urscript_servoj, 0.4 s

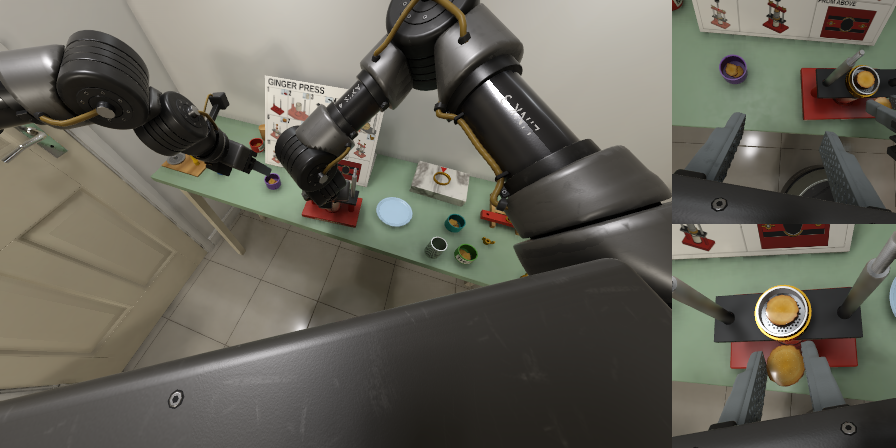R joints 105 -3 -124 113 -73 -23 43, 518 -83 144, 51 -15 -85, -29 -96 -1, 31. L joints 100 30 -94 115 -65 -14 -46, 556 94 258, 40 -34 -85, -64 -77 0, 66. Torso joints 768. Base. Camera 116 -15 649, 51 -11 -85, -21 -98 0
servoj([1.8314, -0.0610, -2.1611, 1.9638, -1.2799, -0.4038, 0.7457]) # right
rq_move(183) # right
servoj([1.7460, 0.5222, -1.6351, 2.0123, -1.1329, -0.2488, -0.8028]) # left
rq_move(103) # left
set_torso([0.768])
set_base([0.000, 0.000, 0.0000])

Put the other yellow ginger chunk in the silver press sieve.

servoj([1.8171, 0.0137, -2.1730, 1.8427, -1.2130, -0.3977, 0.5473]) # right
rq_move(205) # right
servoj([1.7464, 0.5247, -1.6348, 2.0158, -1.1329, -0.2494, -0.8018]) # left
